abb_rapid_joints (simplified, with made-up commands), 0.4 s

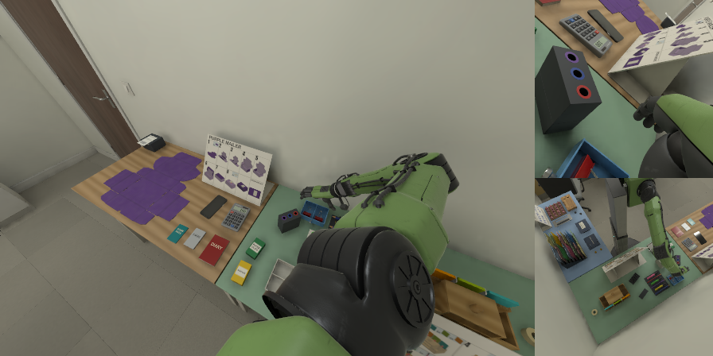R joints -54 77 72 20 61, 259 -603 123, 2 -14 -99, 97 24 -2, 96, tips 15 -31 111, 21 125 111, 4 126 112, -12 126 109. Torso joints 852. Base. Head -49 46. Camera 103 -61 829, 46 -52 -72, -75 -66 0
MoveAbsJ [-53.6,76.8,71.7,19.9,60.6], v10, fine, tool0;
g_MoveTo 96.0;
Set_thumb [15.1,-31.3,111.0];
Set_index [20.9,125.1,111.2];
Set_middle [3.9,125.6,112.1];
Set_ring [-12.3,125.6,108.7];
Set_torso [852.4];
Set_base [0.0,0.0,0.0];
Set_head [-48.8,45.9];

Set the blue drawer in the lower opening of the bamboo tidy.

MoveAbsJ [-54.0,77.5,71.5,20.7,61.4], v150, fine, tool0;
Set_thumb [15.0,-31.4,110.8];
Set_index [20.8,125.0,110.8];
Set_middle [3.9,125.8,111.7];
Set_ring [-12.1,126.0,108.9];
Set_torso [804.4];
